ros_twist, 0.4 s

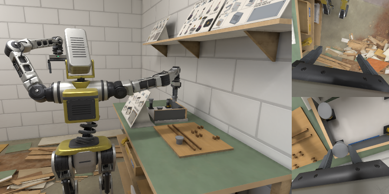R 268 -705 1041, 0 0 -100, 99 -17 0, 48. L 373 153 1246, 0 0 -100, 0 100 0, 110. Base. Camera -1105 -47 1371, 93 -28 -22, -29 -96 1

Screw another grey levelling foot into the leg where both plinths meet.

right_twist: {linear: {x: -0.042, y: -0.090, z: -0.046}, angular: {x: 0.00, y: 0.01, z: 1.32}}
right_gripper: {position: 0.044}
left_twist: {linear: {x: 0.000, y: 0.000, z: 0.000}, angular: {x: 0.00, y: 0.00, z: 0.00}}
left_gripper: {position: 0.110}
cmd_vel: {linear: {x: 0.000, y: 0.000}, angular: {z: 0.000}}
